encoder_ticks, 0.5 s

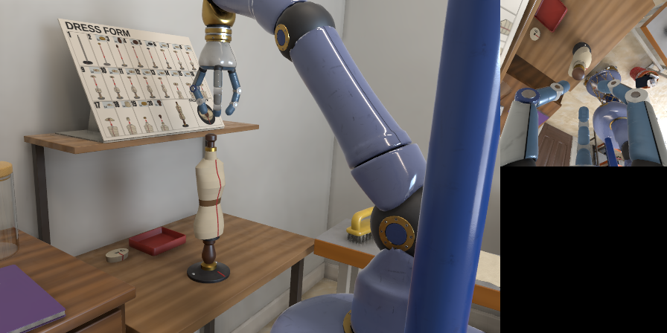R joints -9 34 -22 45 13 103 144, 581 -10 418, 0 1 -100, -88 -48 0, 49, tips 0 -33 147, 28 17 147, -28 17 147. Torso joints 464. Base. Camera -224 502 492, 78 -59 -21, -60 -80 4
1951,2433,1800,2564,2192,3217,3686,49,0,-33,147,28,17,147,-28,17,147,464,0,0,2048

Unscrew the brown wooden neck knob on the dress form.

1951,2433,1800,2564,2192,3217,3686,50,0,-33,147,29,17,147,-29,17,147,464,12,1,2048
